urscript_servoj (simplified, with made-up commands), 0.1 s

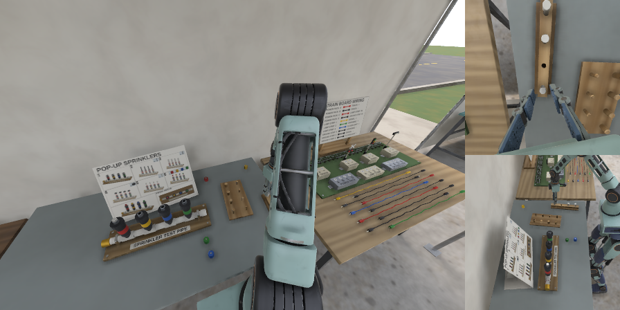R joints 30 41 -4 105 5 34 -49, 441 -266 81, 1 0 -100, -21 98 0, 38. Torso joints 406. Base. Camera 1 106 755, 74 -27 -62, -34 -94 0
servoj([0.5248, 0.7165, -0.0667, 1.8288, 0.0873, 0.5884, -0.8549])
rq_move(184)
set_torso([0.406])
set_base([0.000, 0.000, 0.0000])

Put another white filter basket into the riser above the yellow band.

servoj([0.5278, 0.7356, -0.0636, 1.8314, 0.0889, 0.5662, -0.8569])
